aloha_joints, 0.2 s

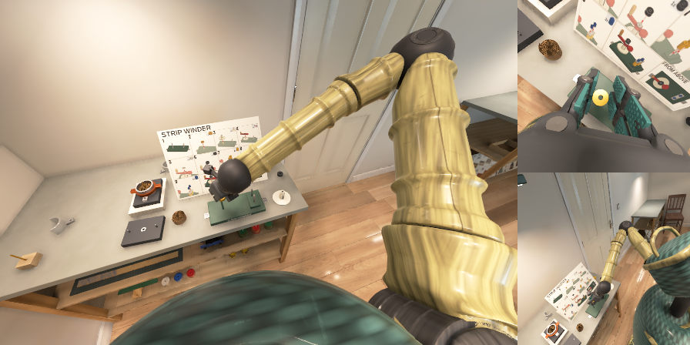R joints 118 29 62 140 57 59 93, 546 47 133, 49 28 -82, 50 -87 0, 27. Torso joints 584. Base. Camera 130 -17 635, 69 -14 -71, -20 -98 0
[2.058, 0.504, 1.081, 2.437, 0.993, 1.030, 1.624, 0.24, 0.584, 0.000, 0.000, 0.000]

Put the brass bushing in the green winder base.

[2.045, 0.492, 1.077, 2.414, 0.984, 1.022, 1.619, 0.13, 0.584, 0.000, 0.000, 0.000]
